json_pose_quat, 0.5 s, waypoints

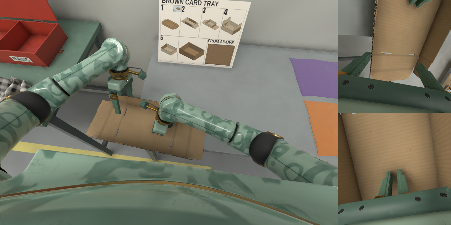R 337 97 797, 0 34 -94, 100 -7 -2, 13. L 407 235 870, -37 3 -93, -92 10 37, 108. Base. Head 7 63. Camera 111 7 1401, 45 5 -89, 12 -99 0
{"right": {"position": [0.337, 0.097, 0.797], "rotation": [0.126, -0.722, -0.670, -0.119], "gripper": 0.013}, "left": {"position": [0.407, 0.235, 0.870], "rotation": [0.127, 0.656, -0.732, -0.137], "gripper": 0.108}, "base": [0.000, 0.000, 0.000], "head": [0.120, 1.099]}

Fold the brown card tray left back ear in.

{"right": {"position": [0.337, 0.095, 0.786], "rotation": [0.124, -0.725, -0.668, -0.114]}, "left": {"position": [0.437, 0.243, 0.878], "rotation": [0.089, 0.709, -0.692, -0.101], "gripper": 0.075}}
